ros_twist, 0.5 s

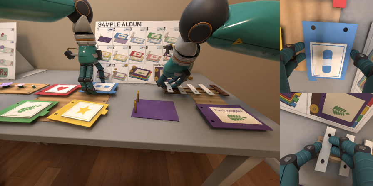R 539 -139 29, 59 -7 -80, 17 -96 21, 14, tips 0 -17 145, 12 13 146, -12 15 146. L 553 151 26, -2 0 -100, 99 -13 -2, 86, tips 0 55 145, 12 -49 147, -12 -49 146. Base. Head -3 30. Camera 198 -5 190, 87 -4 -50, -5 -100 0

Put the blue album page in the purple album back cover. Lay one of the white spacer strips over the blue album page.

right_twist: {linear: {x: -0.072, y: -0.069, z: 0.107}, angular: {x: 0.00, y: 0.00, z: -0.04}}
right_gripper: {position: 0.000}
right_thumb: {thumb_x: 0.000, thumb_y: -0.002, thumb_z: 0.001}
right_index: {index_x: 0.000, index_y: 0.000, index_z: 0.000}
right_middle: {middle_x: 0.000, middle_y: -0.002, middle_z: -0.001}
left_twist: {linear: {x: -0.065, y: -0.104, z: 0.094}, angular: {x: 0.00, y: -0.01, z: -0.02}}
left_gripper: {position: 0.071}
left_thumb: {thumb_x: 0.000, thumb_y: 0.000, thumb_z: 0.000}
left_index: {index_x: 0.000, index_y: 0.000, index_z: 0.000}
left_middle: {middle_x: 0.000, middle_y: 0.000, middle_z: 0.000}
cmd_vel: {linear: {x: 0.000, y: 0.000}, angular: {z: 0.000}}
head: {pan: 0.00, tilt: 0.00}
